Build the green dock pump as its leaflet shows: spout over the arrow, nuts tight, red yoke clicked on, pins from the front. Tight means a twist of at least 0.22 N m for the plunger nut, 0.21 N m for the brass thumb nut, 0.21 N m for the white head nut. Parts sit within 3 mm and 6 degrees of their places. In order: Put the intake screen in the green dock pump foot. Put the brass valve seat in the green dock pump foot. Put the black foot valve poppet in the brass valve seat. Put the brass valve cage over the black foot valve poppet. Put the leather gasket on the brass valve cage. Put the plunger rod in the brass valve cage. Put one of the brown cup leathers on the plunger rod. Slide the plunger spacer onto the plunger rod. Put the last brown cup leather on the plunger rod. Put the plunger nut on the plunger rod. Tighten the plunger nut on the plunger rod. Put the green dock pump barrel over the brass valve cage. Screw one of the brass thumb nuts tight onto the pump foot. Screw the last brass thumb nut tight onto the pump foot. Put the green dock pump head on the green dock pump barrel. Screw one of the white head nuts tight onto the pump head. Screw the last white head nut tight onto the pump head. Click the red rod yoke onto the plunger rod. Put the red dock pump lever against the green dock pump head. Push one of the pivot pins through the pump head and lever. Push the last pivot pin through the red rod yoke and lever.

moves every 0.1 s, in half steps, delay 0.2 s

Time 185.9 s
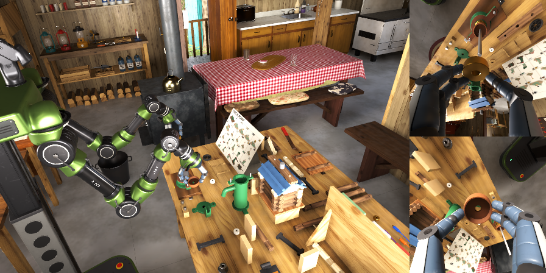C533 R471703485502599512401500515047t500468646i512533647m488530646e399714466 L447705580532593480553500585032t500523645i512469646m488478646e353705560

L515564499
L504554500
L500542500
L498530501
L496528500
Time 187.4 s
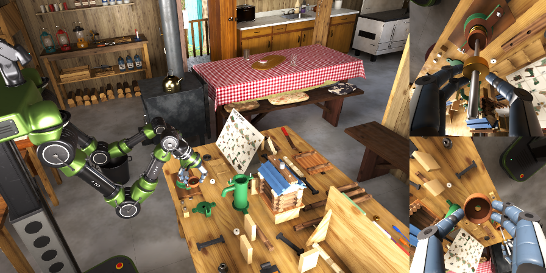C533 R471703485502599512401500515047t500468646i512533647m488530646e399714466 L450739580530593481554500584032t500523645i512469646m488478646e343712557

L493576498
L494558500
L494542500
L496530500
L496518500
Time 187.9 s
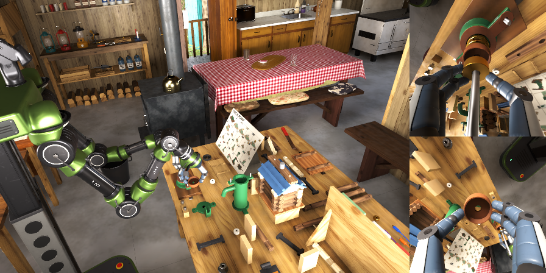C533 R471703485502599512401500515047t500468646i512533647m488530646e399714466 L450758580531593481554500584032t500523645i512469646m488478646e339714556

hold
hold
hold
hold
L498500501t500487496i500508498m500513496
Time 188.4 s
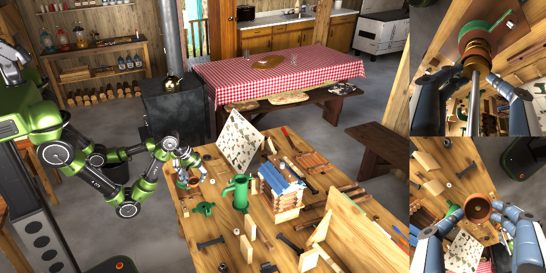C533 R471703485502599512401500515047t500468646i512533647m488530646e399714466 L450762580531593481554499584032t500523645i512469646m488478646e338714556

Lt500495499i500503500m500505499
Lt500501500i500499500m500499500
Lt500502500i500498500m500498500
Lt500503500i500496500m500497500
Lt500503500i500495501m500496500
Lt500512500i500486501m500487500
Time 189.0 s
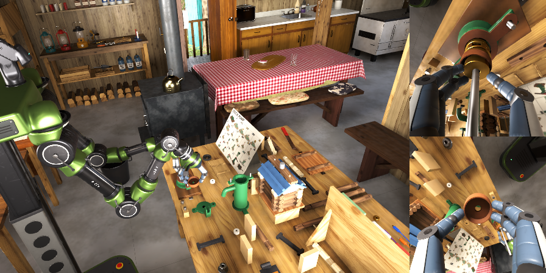C533 R470703485502599512401500515047t500468646i512533647m488530646e399714466 L450762580531593481554500584035t500525645i512469645m488476646e339714556

Lt500514500i500481501m500486500
Li500479501m500489500
Li500479500
Li500480500
Li500481499
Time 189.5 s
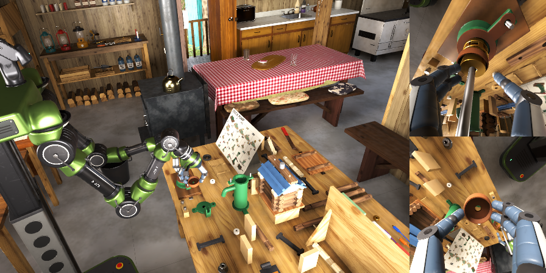C533 R471703485502599512401500515047t500468646i512533647m488530646e399714466 L450762580531593481554499584060t500539645i512461646m488462647e339714557

Li500498500
Li500511500
Li500515501
Li500513500
hold
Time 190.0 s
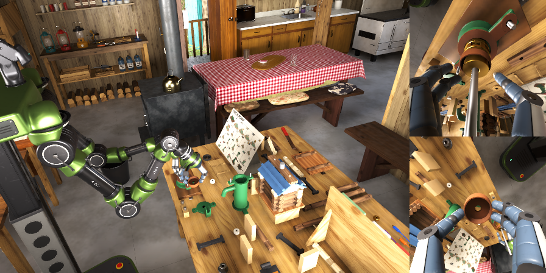C533 R470703485502599512401500515047t500468646i512533647m488530646e399714466 L450762580531593481554500584067t500540645i512451646m488461647e338714556

Li500504500
hold
R496498501 L496496500
R492498529500498500500 L484478508
R485496563502494499500 L466452519
R476494607502488499500 L448426532
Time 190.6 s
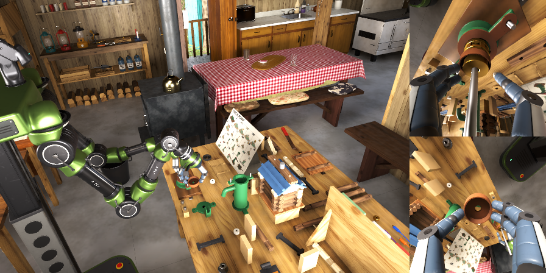C533 R470703485502599512401500515047t500468646i512533647m488530646e399714466 L450762580531593481554499584062t500540645i512461646m488461647e338714556

R468492642502482499500 L431408545500498500500
R462490666501478502500 L413402558500494504500
R457490676499474503500 L397400573499490509500
R456488681500472504500 L383406582500486513500
R454488681498472505500 L375410589501482515500
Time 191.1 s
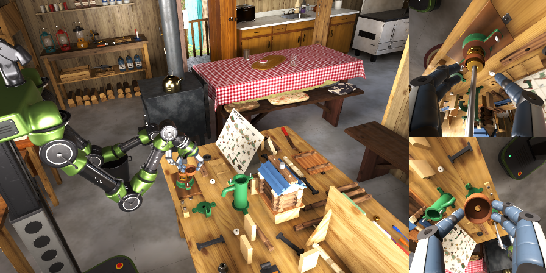C533 R466702507500599512400499505047t500468646i512533647m488530646e398713474 L439747587531593482552500585062t500540645i512461646m488461647e333717557

R454486679498472505500 L370414591503482514500
R451486678497472503500 L368414594507482512500
R450486676498472501500 L367416595510484509500
R452488674500472500500 L365418595513484506500
R454490664503476497500 L365418595516484503500
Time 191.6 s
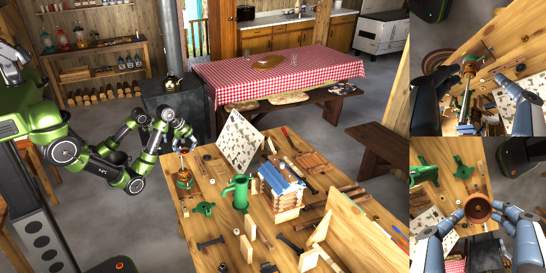C533 R457700542495599509401496487047t500468646i512533647m488530646e399707492 L415730605525596487542501591062t500540645i512461646m488461647e326718561

R459492648505480496500 L367418595518484502500
R465494624507484495500 L368420594520482501500
R473496600507488495500 L370422591522480501500
R482498566507492495500 L378426586522480501500
R490498536 L390432577520482501500
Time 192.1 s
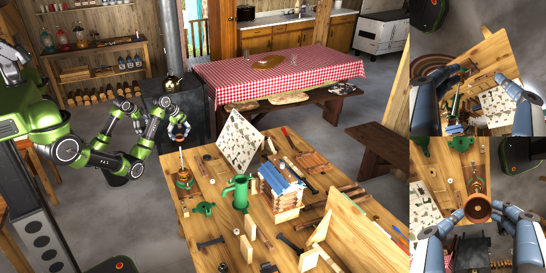C533 R449699572495599509404498472047t500468646i512533647m488530646e396698507 L389715623525597500532492594062t500540645i512461646m488461647e320720565

L409442564517482500500
L425452551513484501500
L449466534
L470480517506494500500
hold
